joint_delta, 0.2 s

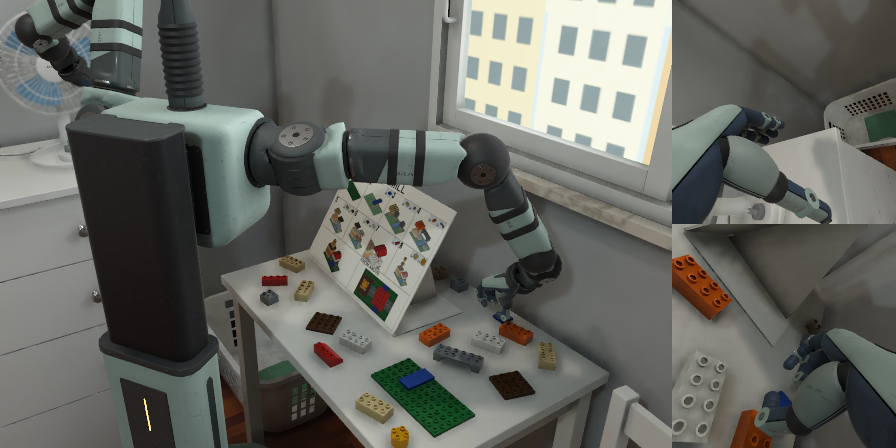R joints 112 73 -10 72 -33 -43 -107, 343 -517 49, 8 3 -100, 58 81 7, 18, tips 14 18 91, 14 61 92, 5 37 62, -8 34 55. L joints 157 -2 -95 132 -73 -26 -45, 276 427 405, 0 0 -100, -100 0 0, 81, tips 13 10 103, 18 -89 104, 3 -90 105, -11 -90 102. Torso joints 735. Base. Camera -792 -671 792, 82 38 -43, 41 -91 -1

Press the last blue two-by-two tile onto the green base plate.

R360489683398522458532501t500499500i500501500m500500500r500500500 L500501500500500500499500 B500500500
